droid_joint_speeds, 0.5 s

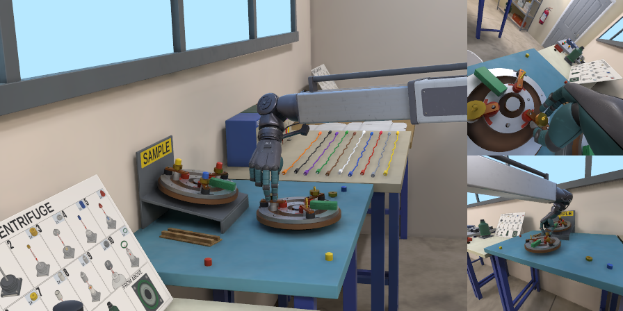R joints 23 84 281 33 -100 -115, 729 -187 923, 1 -1 -100, -4 100 -1, 31, tips 15 24 122, 24 70 123, 6 70 123, -8 31 78, -18 32 70. Torso joints 700. Base. Camera 369 1379 1369, 28 -94 -21, -96 -27 -4

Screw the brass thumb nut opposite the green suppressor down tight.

[-0.11, 0.01, 0.072, -0.35, -0.43, -0.81, 0.68, 0.000, 0.000, 0.000, 0.000, 0.000, 0.000, 0.000, 0.000, 0.000, 0.000, 0.000, 0.000, 0.000, 0.000, 0.000, 0.000, 0.000, 0.000, 0.000]
